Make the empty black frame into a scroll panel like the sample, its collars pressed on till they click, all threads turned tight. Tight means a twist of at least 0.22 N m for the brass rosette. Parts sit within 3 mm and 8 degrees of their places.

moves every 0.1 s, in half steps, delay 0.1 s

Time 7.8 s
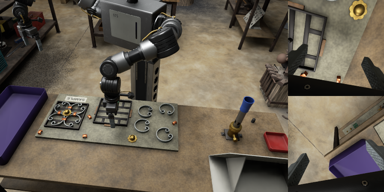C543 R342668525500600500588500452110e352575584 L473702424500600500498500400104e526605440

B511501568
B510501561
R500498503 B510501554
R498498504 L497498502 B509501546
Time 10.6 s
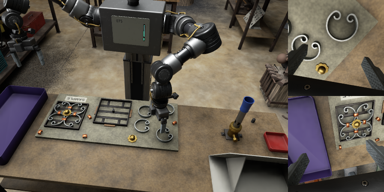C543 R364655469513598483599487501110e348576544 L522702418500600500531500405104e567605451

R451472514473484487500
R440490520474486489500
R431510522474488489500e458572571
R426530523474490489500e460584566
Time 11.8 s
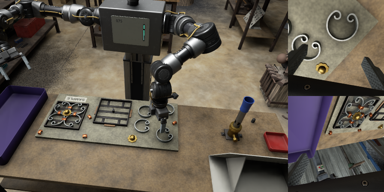C543 R341678474550570449584475548110e328629569 L522702418500600500531500405104e567605451

R596592425470452498500e511600409
R614584416468448503500e520588391
R626570412465444507500e529570377
R636558414465440511500e538550370
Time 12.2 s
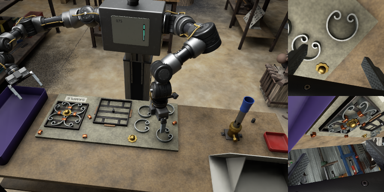C543 R355696462565560453567484573110e329650552 L522702418500600500531500405104e567605451

R642544417464438517500e544530363
R641532420464436521500e553506360
R634522428463436524500e559486361
R622514435463434528500e569468368
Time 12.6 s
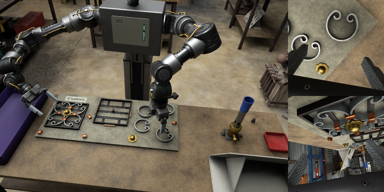C543 R385707443577557471527512596110e338656525 L522702418500600500531500405104e567605451

R606508443463436533500e572456377
R590500447461434538500e577442384
R569496455462434540500e577430397
R547494460464434543500e579422409
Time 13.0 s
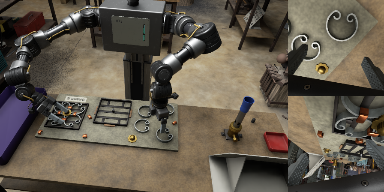C543 R406709431572568490479536591110e351649500 L522702418500600500531500405104e567605451

R527494466465436545500e576424425
R509492470468434546500e577426435
R494490476471436544500e571430450
R483490480475438542500e563438461
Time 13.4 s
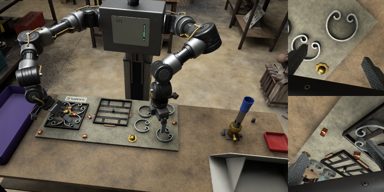C543 R413708424552586500432541561110e366634484 L522702418500600500531500405104e567605451

R474486480478442541500e559438470
R469486484484448538500e552452475
R467480483486454534500e549452481
R470478486491460530500e542462485
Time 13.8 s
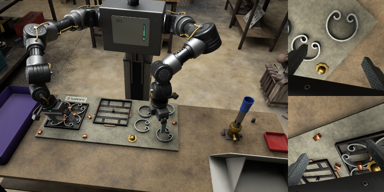C543 R408706420526597502406525522110e378622478 L522702418500600500531500405104e567605451

R471478488493466526500
R476478488496472522500
R478484491497478520500
R483486493497482515500
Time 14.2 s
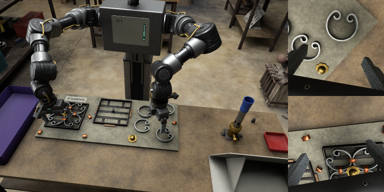C543 R402702417508600501400508498110e385616475 L522702418500600500531500405104e567605451

R489490497498488510500
R495494498
hold
hold
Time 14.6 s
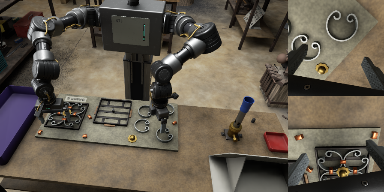C543 R400700416500600500401500489110e388613475 L522702418500600500531500405104e567605451

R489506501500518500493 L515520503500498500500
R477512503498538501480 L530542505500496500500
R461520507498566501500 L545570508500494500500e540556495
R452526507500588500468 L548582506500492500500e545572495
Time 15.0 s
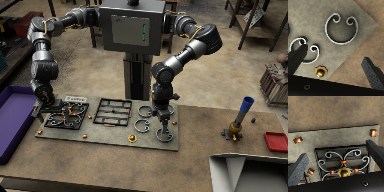C543 R399700416500600500400500496110e386615475 L523704419500600500532500405104e569608451

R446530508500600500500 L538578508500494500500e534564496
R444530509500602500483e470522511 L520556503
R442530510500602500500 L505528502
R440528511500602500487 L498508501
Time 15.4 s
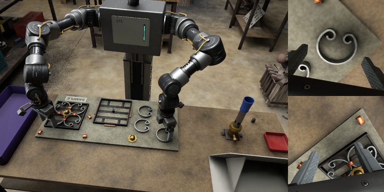C543 R388706418500600500419500559062e380621477 L532720420500600501536501407104e575619450

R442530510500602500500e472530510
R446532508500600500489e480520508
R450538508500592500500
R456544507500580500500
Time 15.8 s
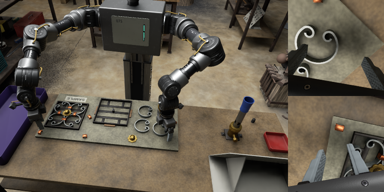C543 R377712420500600500475500597038e376625479 L531721420500600500536500407104e575620450

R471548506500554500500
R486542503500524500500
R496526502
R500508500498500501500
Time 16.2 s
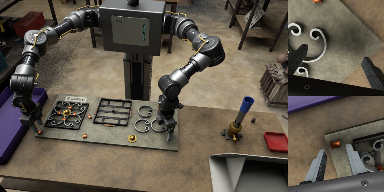C543 R371721421500600500514500599038e374633479 L531721420500600500536500407104e575620450

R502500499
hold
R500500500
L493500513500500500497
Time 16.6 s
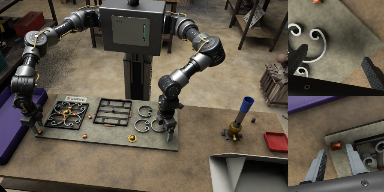C543 R371722421500600500514501599038e374633479 L532721420500600500536500407104e575620450

L484502535
L473506561
L464512579500500500496
L468522568
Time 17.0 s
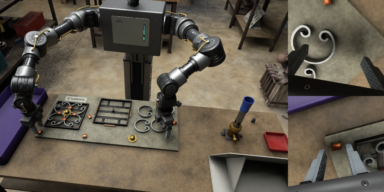C543 R371722421500600500514500599038e374633479 L529722425500600500536500407101e575620450

L482532539
L495530512
L499518503
L500504500500500500478
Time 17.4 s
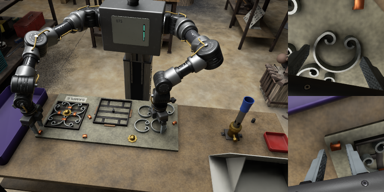C543 R371722421500600500514500599038e374633479 L525727435500600500536500407097e574624449

L500500500
hold
hold
hold
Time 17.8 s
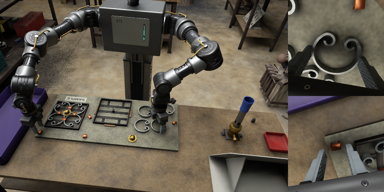C543 R371722421500600500514500599038e374633479 L525727435500600500536500407086e574625449

hold
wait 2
L500484500e501480502
L500456500
L479434507500514500500
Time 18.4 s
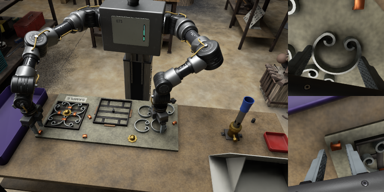C543 R371722421500600500514500599038e374633479 L525726434500600500536500407086e574624449

L439428518500540500500
L399444527500568500500
L370470531500584500500e384468488
L358492535500592500500e365482491
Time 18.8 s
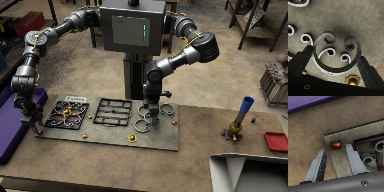C543 R371722421500600500514500599038e374633479 L512714438500600500506500400086e567615449

L354500535500596500500e358490499
L363500535500590500500e367496508
L379498531501580502500e384494515
L401504526499566503500
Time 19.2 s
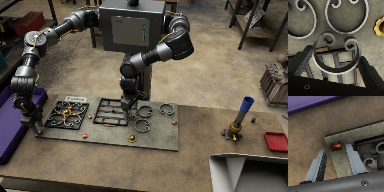C543 R371722421500600500514500599038e374633479 L485714445500600500447500415086e540612449

L425516521498552501500
L453528513500532500500
L478534505500516500500
L496530500
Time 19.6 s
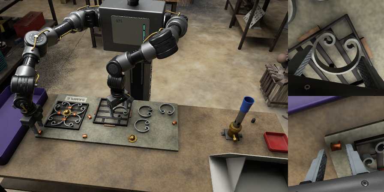C543 R371722421500600500514500599038e374633479 L471717449500600500423501436086e524614452

L502518499
hold
hold
hold
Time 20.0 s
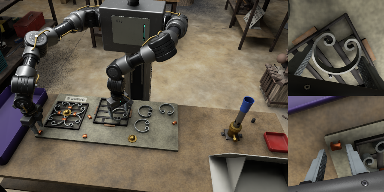C543 R371722421500600500514500599038e374633479 L471721448500600500423500436086e523617452

L500500500
L499502498
L499510498
L500516500
